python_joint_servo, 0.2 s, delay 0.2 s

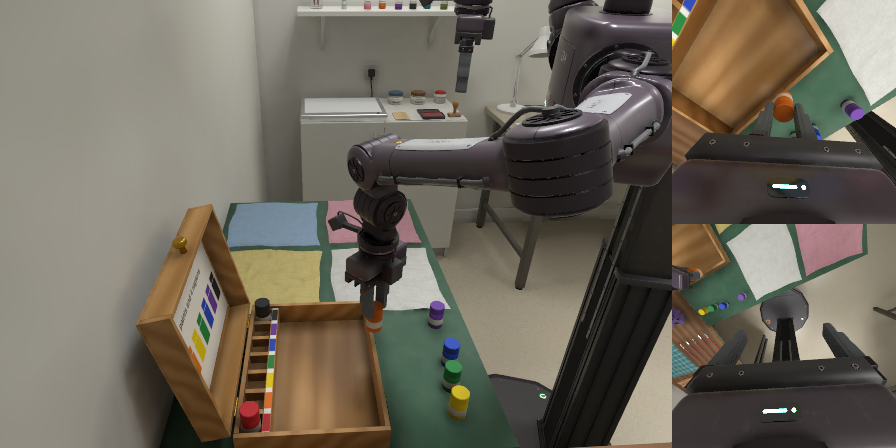R joints 163 20 -112 121 -53 60 -162, 308 -19 467, 0 0 -100, 0 -100 0, 110. L joints 91 67 -110 111 -72 -6 103, 409 312 130, 0 -1 -100, -49 -87 1, 28. Torso joints 808. Base. Camera 312 969 681, 22 -84 -50, -97 -25 1
right.servo_j([2.840, 0.341, -1.954, 2.105, -0.924, 1.051, -2.819])
right.gripper.move(0.110)
left.servo_j([1.592, 1.171, -1.920, 1.934, -1.252, -0.105, 1.798])
left.gripper.move(0.028)
torso.move(0.808)
base.move(0.000, 0.000, 0.000)

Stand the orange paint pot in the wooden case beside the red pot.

right.servo_j([2.837, 0.342, -1.954, 2.109, -0.923, 1.047, -2.817])
left.servo_j([1.641, 1.160, -1.966, 1.671, -1.234, -0.009, 1.265])
left.gripper.move(0.024)
torso.move(0.809)
